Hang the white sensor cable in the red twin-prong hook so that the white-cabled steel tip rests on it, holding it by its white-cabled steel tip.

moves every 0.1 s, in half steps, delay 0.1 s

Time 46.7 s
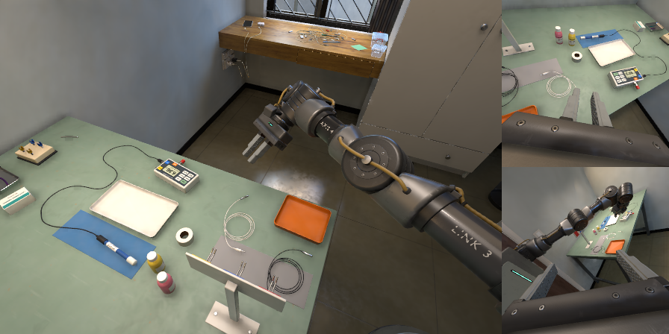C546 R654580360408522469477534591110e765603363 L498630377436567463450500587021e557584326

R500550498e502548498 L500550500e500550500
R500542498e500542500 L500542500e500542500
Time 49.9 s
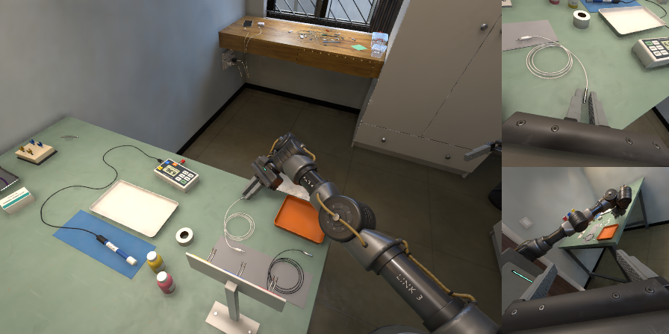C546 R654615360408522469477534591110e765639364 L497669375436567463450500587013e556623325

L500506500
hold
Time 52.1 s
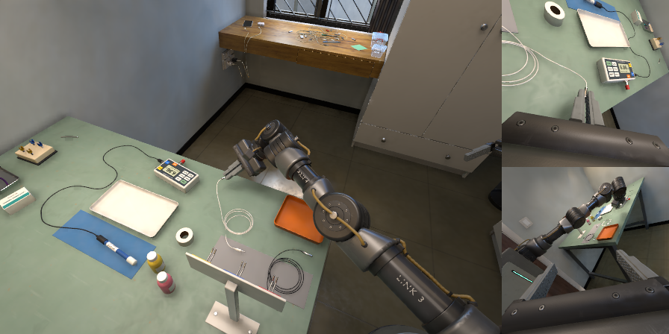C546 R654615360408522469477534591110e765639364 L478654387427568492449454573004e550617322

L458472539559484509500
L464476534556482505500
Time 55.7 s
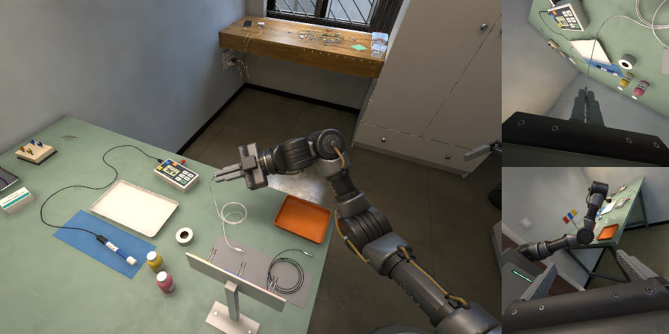C546 R654615360408522469477534591110e765639364 L480625354408536488528543414004e576638330

L558474398493460482500e574424536
L562472396491458477500e566408528
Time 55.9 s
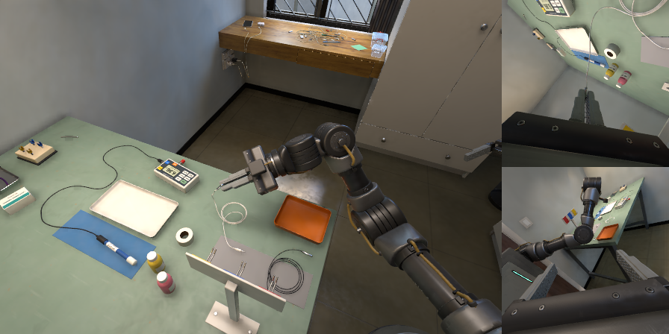C546 R654615360408522469477534591110e765639364 L485623343412541475542540419004e584631334

L564472396490456473500e551398519
L564472396490454471500e537388512
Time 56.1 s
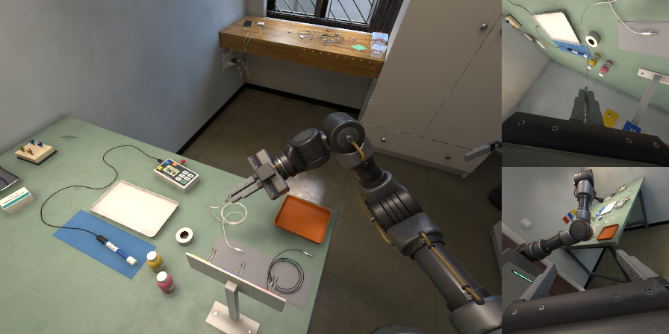C546 R654615360408522469477534591110e765639363 L492621332422548461557533425004e590622336

L566472398490452469500e524382505
L566472402492452468500e510382495
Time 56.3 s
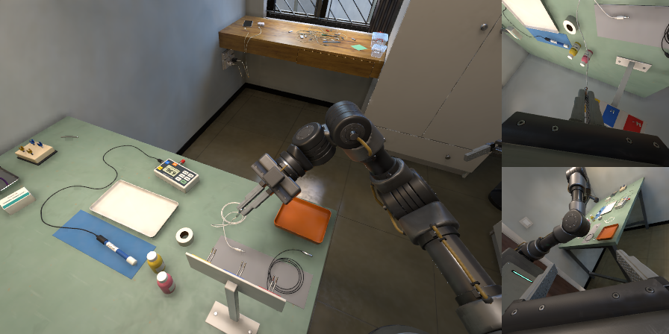C546 R654615360408522469477534591110e765639364 L499618322435555447573524435004e593610337

L567472406496452468500e503384488
L561472410498454472500e493384480
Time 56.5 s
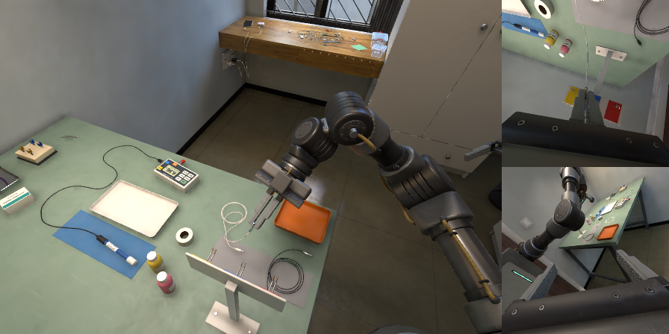C546 R654615360408522469477534591110e765639364 L507615310456562435587512452004e593599336

L551474423501462476500e493396476
L539480442501470482500e493418476
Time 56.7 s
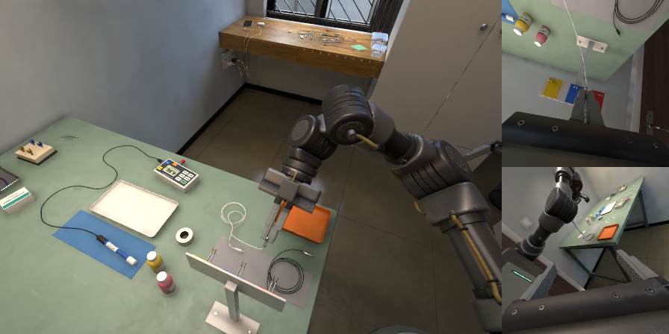C546 R654615360408522469477534591110e765639363 L511614304466564431592506461004e593588334

L526486462501480488500e495442480
L515492479502490492500e497464488
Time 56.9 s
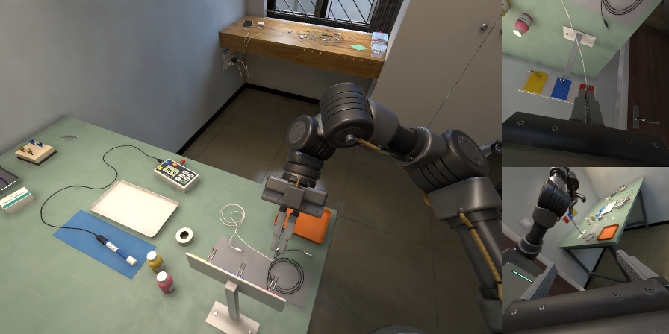C546 R654615360408522469477534591110e765639364 L514612299475566429595502468004e592582332

L508496492500496496500e502480494
Le504488496
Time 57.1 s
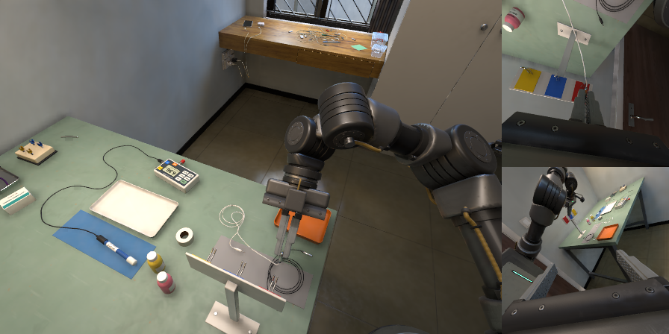C546 R654615360408522469477534591110e765639363 L515612298477567429595500470004e592580331

L500498500
hold
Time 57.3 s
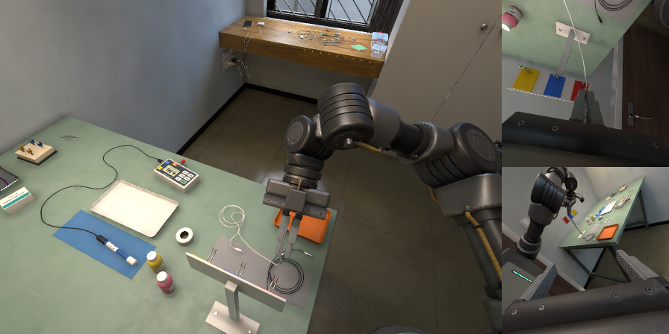C546 R654615360408522469477534591110e765639364 L515612298478567429595500470004e592579331

hold
hold
L498504496
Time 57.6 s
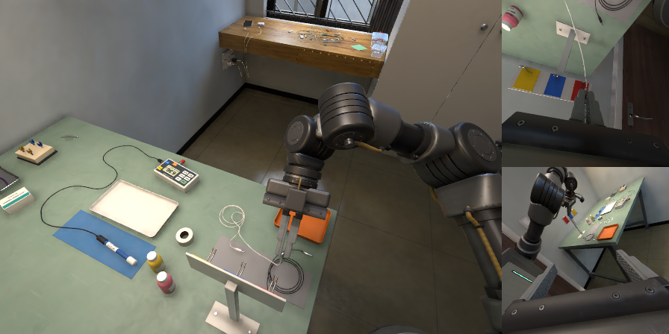C546 R654615360408522469477534591110e765639364 L515612298477567429595500470004e592579331

L498508492e502504502
L495512486e502502502
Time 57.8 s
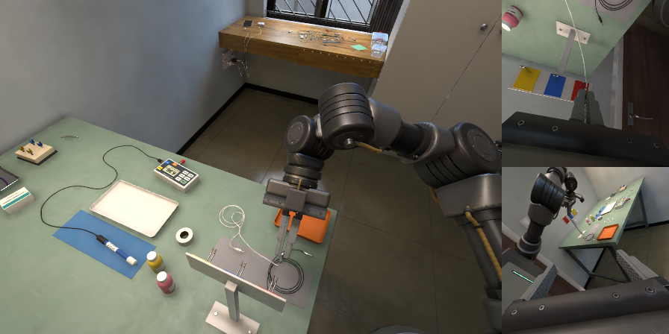C546 R654615360408522469477534591110e765639364 L515612298477566429595500470004e593580331

L493510484502500500500e502504502
L493508482e500504502
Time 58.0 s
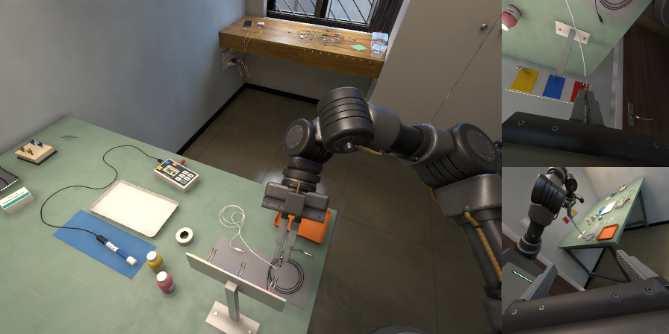C546 R654615360408522469477534591110e765639364 L514614296478567429595500470004e593580331

L493504482e500504502
L493502480e500500500
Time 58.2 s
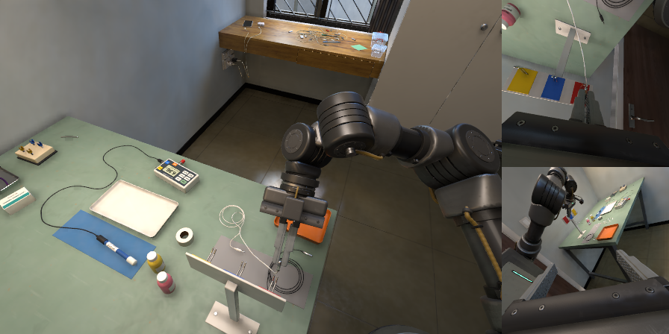C546 R654615360408522469477534591110e765639364 L514614294478567429595500470004e593580331

L491500481e498502500
L491502481e496506502
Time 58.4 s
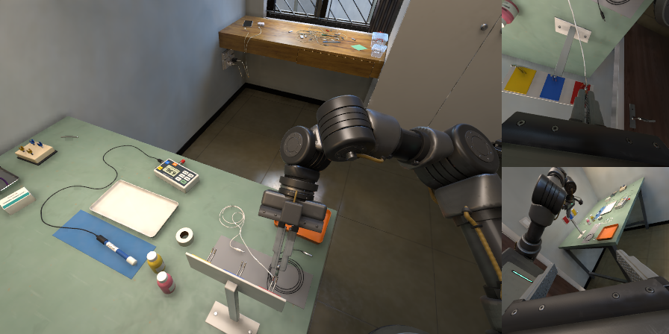C546 R654615360408522469477534591110e765639364 L513614293478567429595500470004e593580331

L491504483
L493506482
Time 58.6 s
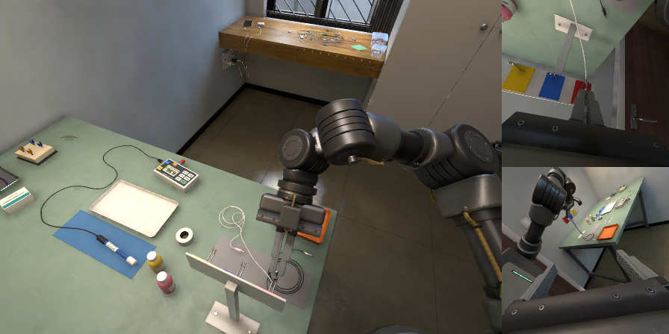C546 R654615360408522469477534591110e765639363 L512615291478567429595500470004e592581332

L493508486
L496508492
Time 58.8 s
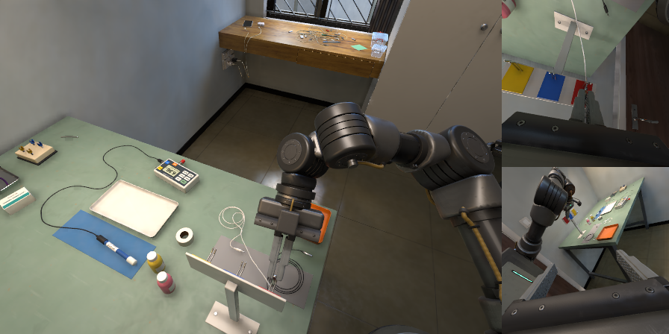C546 R654615360408522469477534591110e765639363 L511616289478567429595500470004e591582332

L498506496
L500504498
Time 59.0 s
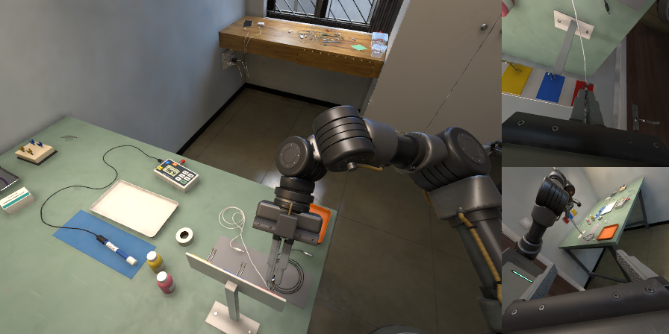C546 R654615360408522469477534591110e765639363 L511616288478567429595500470004e591583332

hold
hold
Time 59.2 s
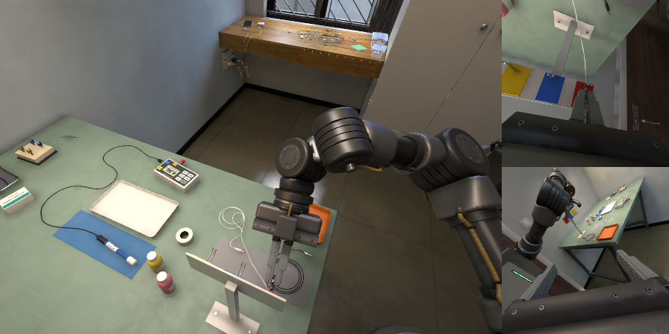C546 R654615360408522469477534591110e765639363 L511617288478567429595500470004e591583332

hold
L500502500
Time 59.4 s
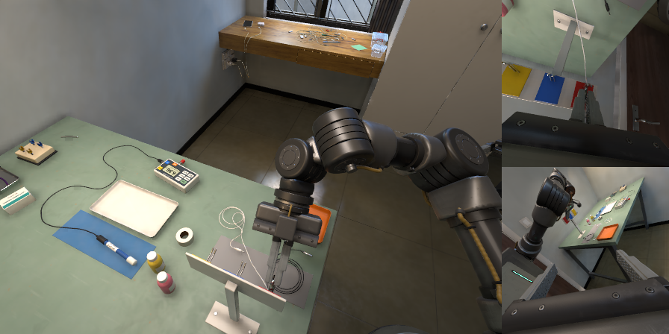C546 R654615360408522469477534591110e765639363 L511617288478567429595500470004e591583332

L500502500500500500513
hold
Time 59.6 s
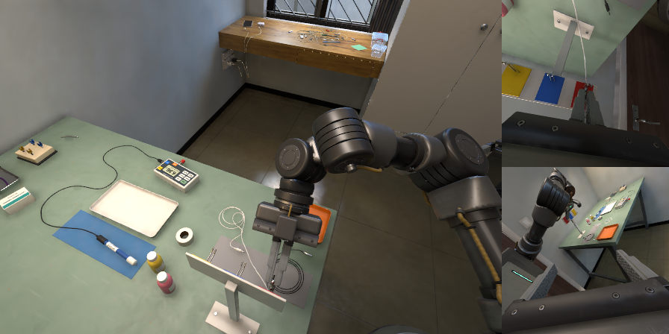C546 R654615360408522469477534591110e765639363 L511617288478567429595500470004e591584332

hold
hold
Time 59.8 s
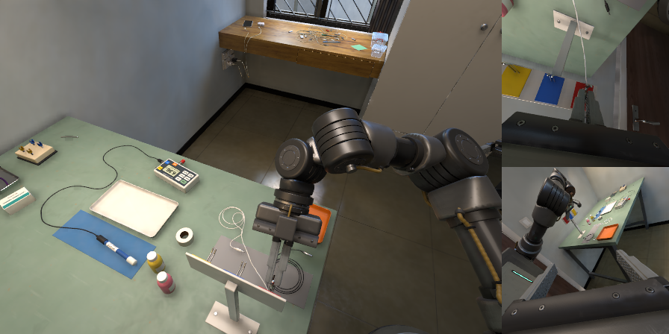C546 R654615360408522469477534591110e765639363 L511617288478567429595500470004e591584332

hold
hold
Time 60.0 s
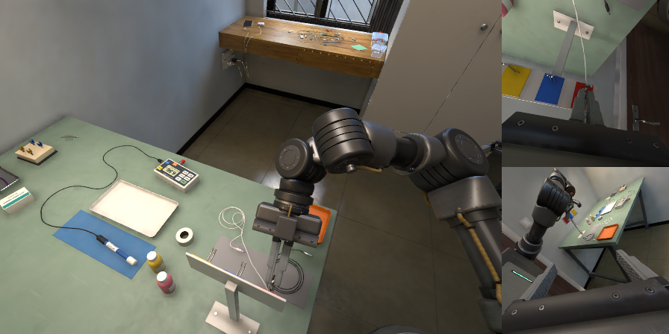C546 R654615360408522469477534591110e765639363 L511617288478567429595500470014e591584332

hold
L505492510
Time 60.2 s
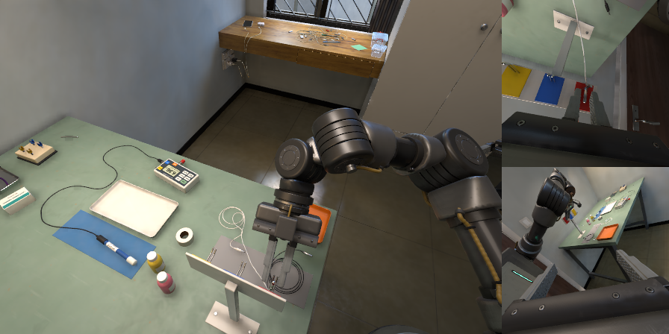C546 R654615360408522469477534591110e765639363 L511617288478567429595500470017e591584332

L507482522500500500540
L514470535500500500540
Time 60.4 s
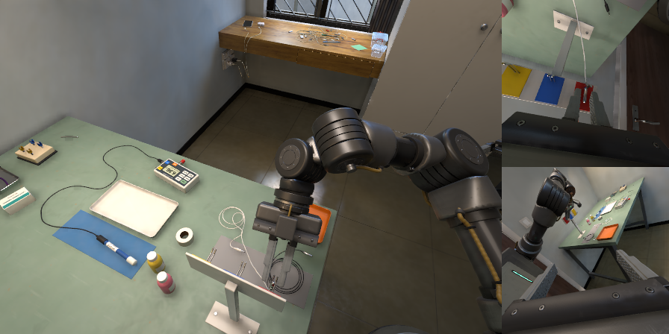C546 R654615360408522469477534591110e765639363 L511616290478567429595500470024e592582332

L517464547500500500540
L521458557500500500531
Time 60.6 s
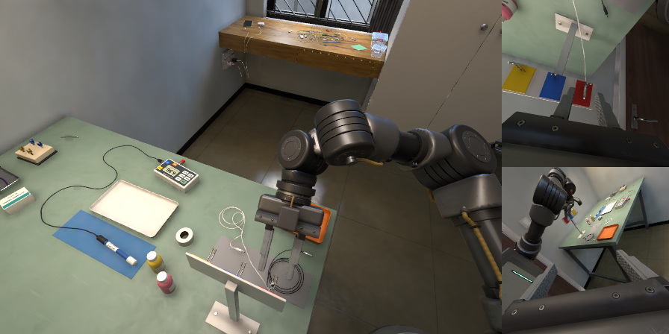C546 R654615360408522469477534591110e765639363 L513613294478567429595500470053e593577330

L524456563e510416459
L524458563e503412452
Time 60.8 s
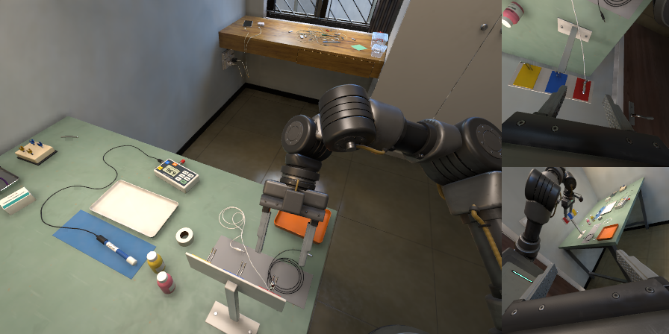C546 R654615360408522469477534591110e765639363 L515608300478567429595500470076e594569327

L523462557
L516476539
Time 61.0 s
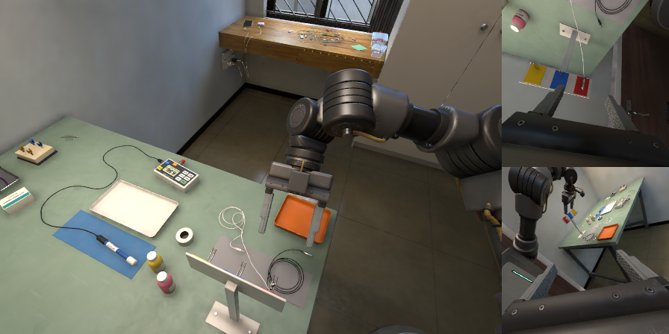C546 R654615360408522469477534591110e765639364 L518604306478567429595500470076e594561322

L507488522
hold
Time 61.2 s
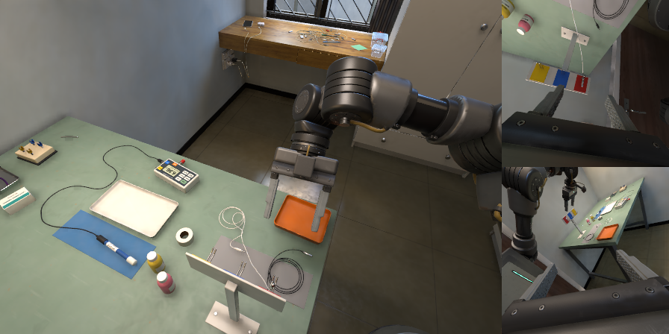C546 R654615360408522469477534591110e765639364 L519602310477567429595501470076e593558319

hold
hold
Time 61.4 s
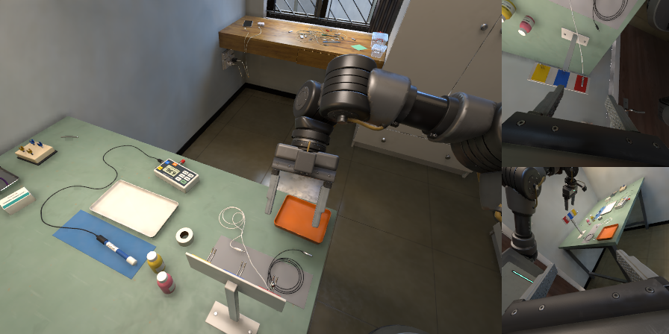C546 R654615360408522469477534591110e765639364 L519601311478567429595500470076e593558319

hold
hold
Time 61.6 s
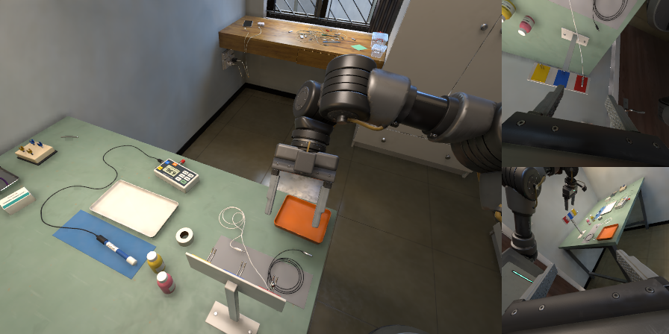C546 R654615360408522469477534591110e765639364 L519601310478567429595500470076e593558319

hold
hold
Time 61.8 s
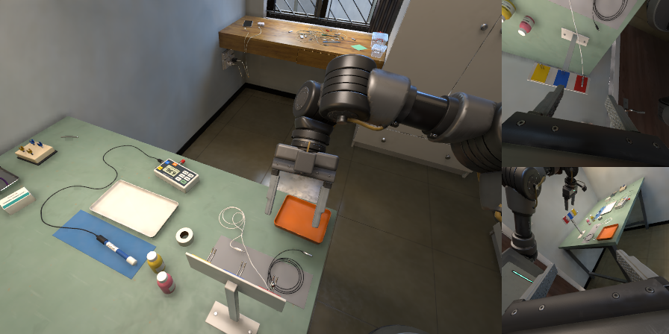C546 R654615360408522469477534591110e765639364 L519601310478567429595500470076e593558319

hold
hold
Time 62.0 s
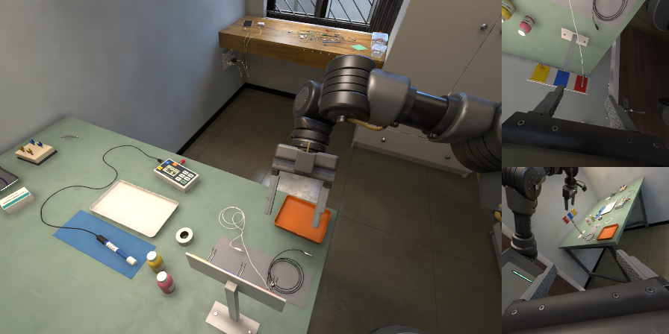C546 R654615360408522469477534591110e765639364 L519601310478567429595500470076e593558319

hold
hold
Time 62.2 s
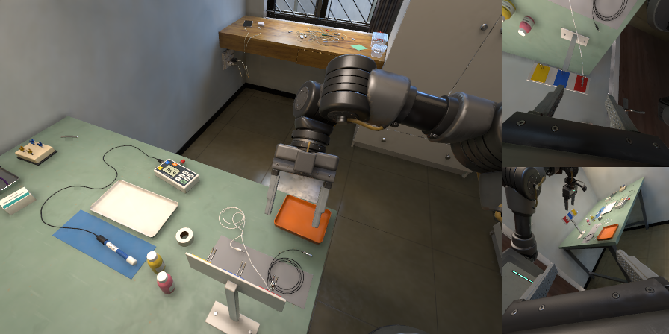C546 R654615360408522469477534591110e765639364 L519601310478567429595500470076e593558319

done
